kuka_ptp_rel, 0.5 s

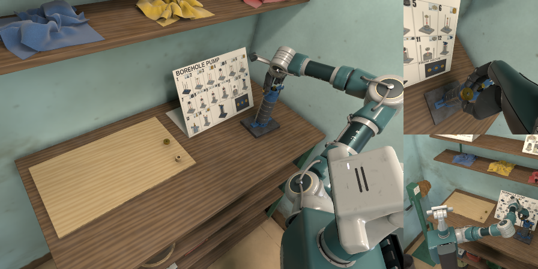R joints 44 138 -61 101 -96 68 -103, 160 -693 239, 0 0 -100, -14 -99 0, 24, tips 14 27 124, 24 67 125, 6 66 125, -10 41 58, -22 40 53. Torso joints 703. Base. Camera 340 260 886, 4 -69 -72, -98 -18 12

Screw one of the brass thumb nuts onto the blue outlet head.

PTP_REL {A1 18.33, A2 0.04, A3 -5.61, A4 -5.25, A5 14.88, A6 -8.86, A7 -56.51}
GRIP(20.3)
SET_thumb({thumb_x 1.9, thumb_y 3.1, thumb_z -0.9})
SET_index({index_x -0.8, index_y -2.7, index_z -0.7})
SET_middle({middle_x 0.0, middle_y -2.3, middle_z -0.8})
SET_ring({ring_x 0.2, ring_y -1.3, ring_z 7.9})
SET_little({little_x 0.7, little_y -1.0, little_z 6.9})
SET_torso({t1 -0.9})
